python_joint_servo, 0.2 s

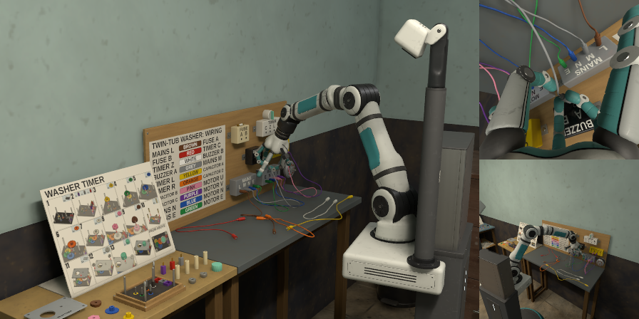R joints 35 25 85 16 46 -34, 646 -350 155, 45 -8 -89, 88 -14 46, 19, tips 0 -17 133, 113 -37 129, 11 14 133, -11 15 133, -113 -37 129. Torso joints 528. Base. Camera -268 1811 721, 42 -88 -22, -90 -43 0
arm.servo_j([0.610, 0.429, 1.487, 0.271, 0.809, -0.593])
arm.gripper.move(0.019)
arm.move_thumb(0.000, -0.017, 0.133)
arm.move_index(0.113, -0.037, 0.129)
arm.move_middle(0.011, 0.014, 0.133)
arm.move_ring(-0.011, 0.015, 0.133)
arm.move_little(-0.113, -0.037, 0.129)
torso.move(0.528)
base.move(0.000, 0.000, 0.000)

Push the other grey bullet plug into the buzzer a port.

arm.servo_j([0.604, 0.448, 1.449, 0.263, 0.826, -0.578])
arm.gripper.move(0.004)
arm.move_index(0.113, -0.037, 0.130)
arm.move_middle(-0.005, 0.013, 0.125)
arm.move_ring(0.005, 0.012, 0.125)
